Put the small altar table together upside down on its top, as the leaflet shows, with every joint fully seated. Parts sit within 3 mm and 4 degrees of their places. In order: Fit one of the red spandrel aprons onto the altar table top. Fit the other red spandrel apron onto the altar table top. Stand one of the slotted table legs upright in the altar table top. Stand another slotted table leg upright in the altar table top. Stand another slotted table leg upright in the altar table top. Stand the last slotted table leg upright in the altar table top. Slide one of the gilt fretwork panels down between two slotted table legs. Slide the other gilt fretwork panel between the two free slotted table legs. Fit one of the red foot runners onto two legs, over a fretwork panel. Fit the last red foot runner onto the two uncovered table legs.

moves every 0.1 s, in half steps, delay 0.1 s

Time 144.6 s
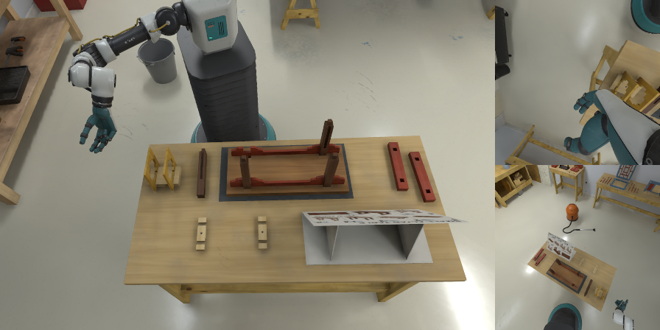C558 R354719408468521408503598521056t515511625i524582625m507582625r491540566l479539559e335711506

B492470506
B492472506
B493474506
B494476505
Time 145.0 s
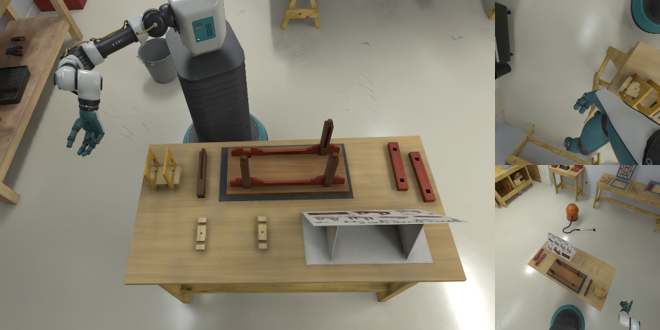C558 R345719405470521407502598521056t515511625i524582625m507582625r491540566l479539559e324711502

B494479504
B494481504
B495483504
B496485503
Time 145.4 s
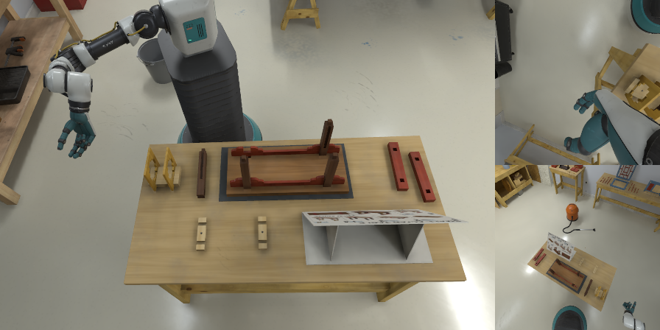C558 R337719403471521407502598521056t515511625i524582625m507582625r491540566l479539559e313711500

B497487503
B497489502
B498491502
B499494501
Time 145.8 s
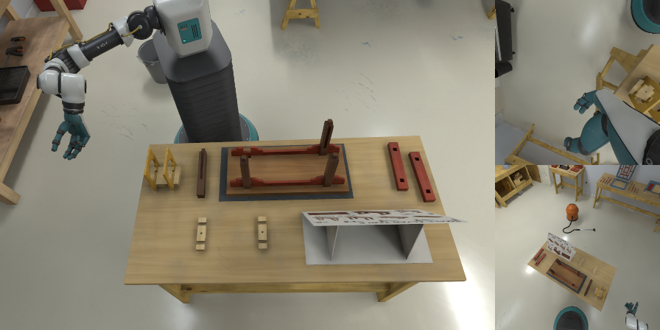C558 R334719402472521406502598521056t515511625i524582625m507582625r491540566l479539559e310711498

hold
hold
hold
R525504503498500491500
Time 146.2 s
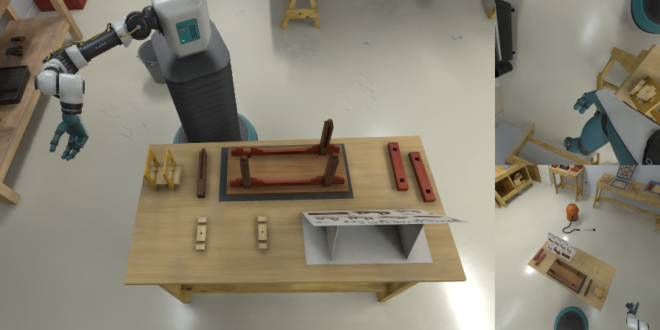C558 R333719401472521406502598521056t515511625i524582625m507582625r491540566l479539559e308711498

R549514504498498481500
R579524506496496470500
R596526511497496464500
R609526516499496460500
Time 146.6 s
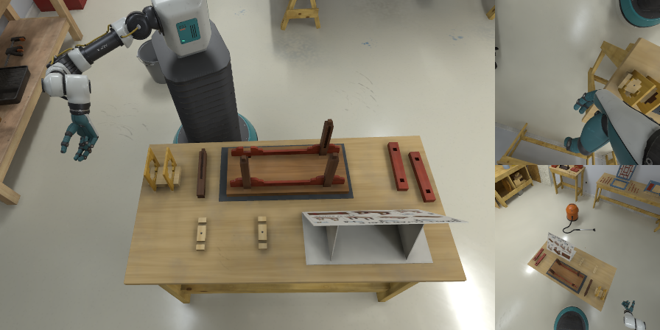C558 R344723402476523406515597520056t515511625i524582625m507582625r491540566l479539559e310715496

R612520519501496459500
R613520523501496456500
R611518527502498458500
R612520532504498456500
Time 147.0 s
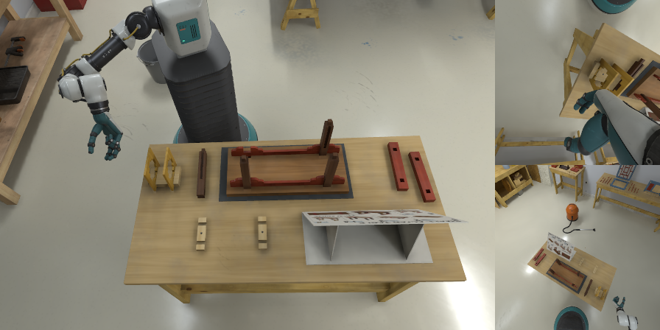C558 R368729406487530405545587521056t515511625i524582625m507582625r491540566l479539559e318728491

R610520533505500458500
R609524539508502458500
R608524540509504460500
R605524542509506460500
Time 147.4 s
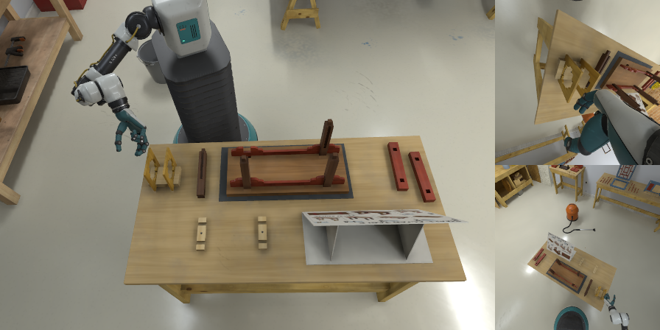C558 R387734412494536407565573523056t515511625i524582625m507582625r491540566l479539559e325737488

R606528541511506459500
R605532539509508460500
R605538537509510460500
R603544533509514460500
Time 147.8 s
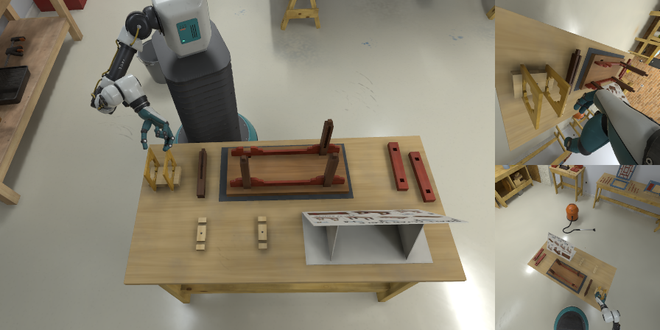C558 R410741420500543410585548523056t515511625i524582625m507582625r491540566l479539559e341754488

R599550529509514460500
R591562525507516461500
R583574521506516462500
R570582521507518464500
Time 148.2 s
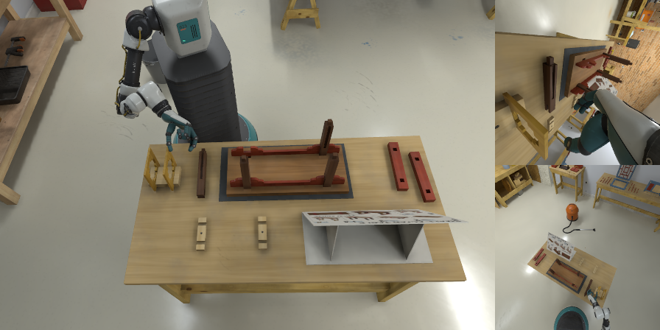C558 R428754425502548412596523515056t515511625i524582625m507582625r491540566l479539559e358771499

R557584521508516468500
R543578519509514473500
R530568515507512479500
R518554506504508486500
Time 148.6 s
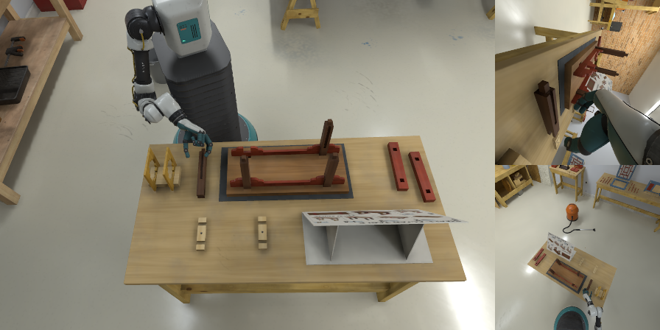C558 R436768428503552415600505506056t515511625i524582625m507582625r491540566l479539559e366779512

R510538500
R503518498500500497500
hold
hold
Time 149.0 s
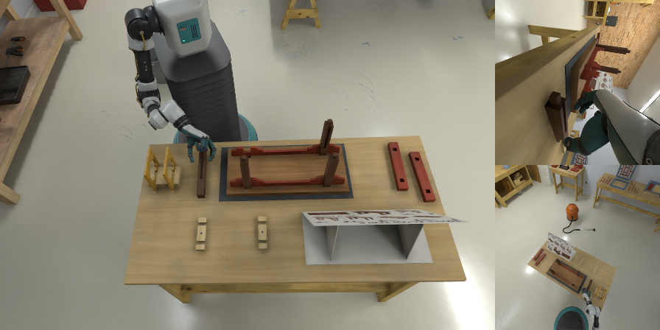C558 R438775428503553416600500504056t515511625i524582625m507582625r491540566l479539559e368782519

R501496502
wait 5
R500498503
hold
hold
hold
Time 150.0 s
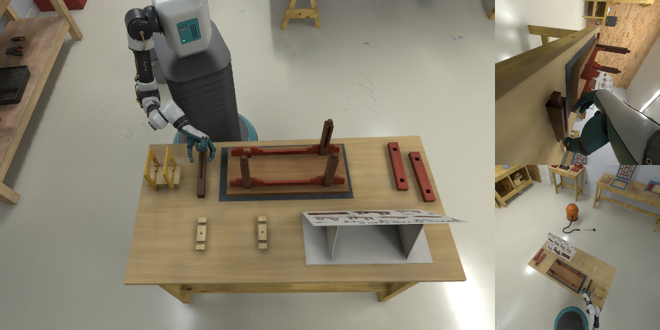C558 R438775428503553415600500504056t515511625i524582625m507582625r491540566l479539559e367782519

R501512494t500511500i500488500m500488500
R500526487
R502534483500502500500t500511500i500488500m500488500
R502530483t500511500i500488500m500488500
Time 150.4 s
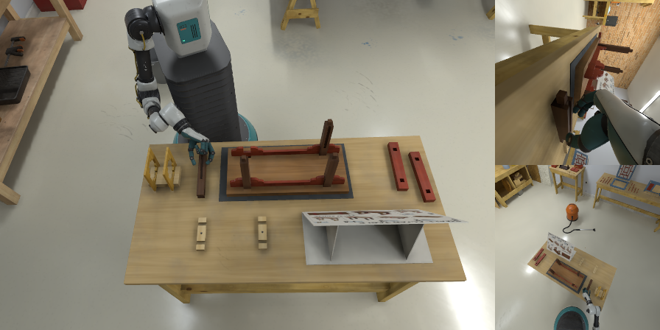C558 R438779426503553416600500504036t515520625i524572625m507572625r491540566l479539559e367782519

R503524488t500511500m500495500
R501518492t500506500i499500500m500495500
Rt501506498i499498499m499497499
Rt503516495i498492498m499492497r500500498l500500498
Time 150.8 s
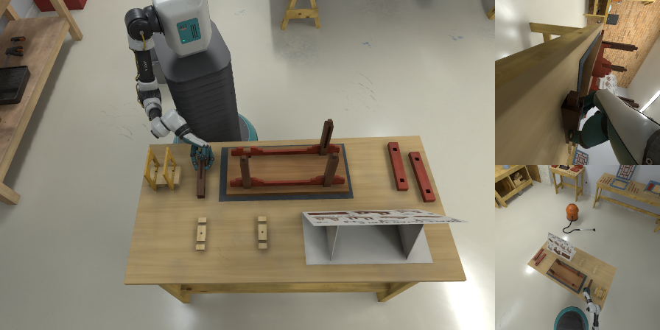C558 R438784423503553415600500503025t514526625i524566626m507566626r491540566l479539559e368782520

Rt504526491i498486496m499487494r500500497l501500497
R501498502t504528490i498486496m499486494
R501498502t504529490i498485495m499485494r500500497l501501497
Rr500500497
Rm500485494l500500498
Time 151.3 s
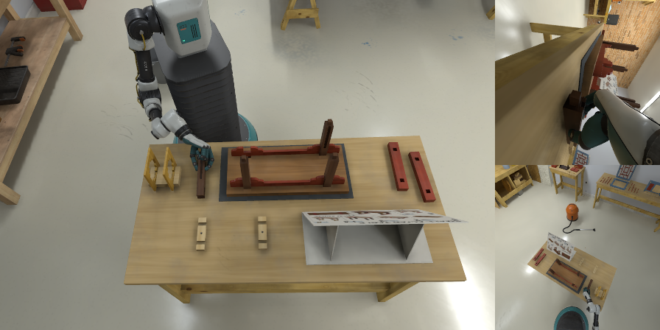C558 R438784423503553415600500503022t514527624i523564625m506565625r491540563l479539556e368782520

Rr499500497l500500498
hold
Rr500501497l500501498
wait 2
Rl501498502
hold
